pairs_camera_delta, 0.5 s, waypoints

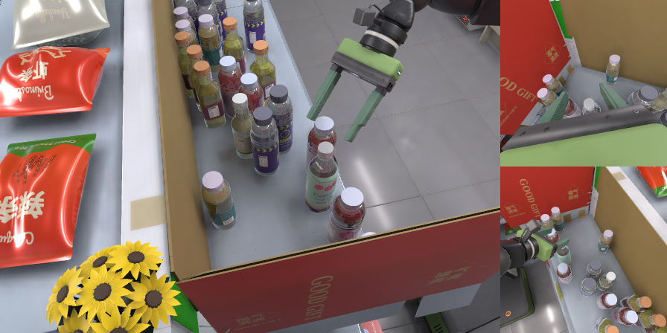R 151 -78 669, -47 85 25, -73 -53 44, 72. Camera 809, -9 -57 -82

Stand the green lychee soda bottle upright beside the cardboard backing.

position x=+7 y=+48 z=+69 rotation rx=-0.3 ry=-0.2 rz=+0.2
